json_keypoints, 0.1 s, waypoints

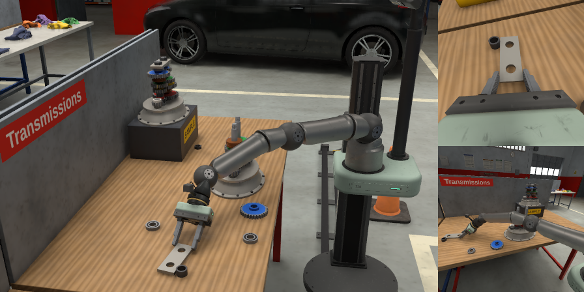R 711 -576 19, 77 -15 -62, -19 -98 0, 51. Camera 1920 -252 863, -91 -16 -39, -17 99 -2
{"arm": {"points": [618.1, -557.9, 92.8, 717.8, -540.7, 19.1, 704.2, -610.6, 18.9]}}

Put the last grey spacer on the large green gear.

{"arm": {"points": [622.5, -545.9, 93.0, 722.1, -536.9, 20.0, 708.6, -596.5, 19.8]}}
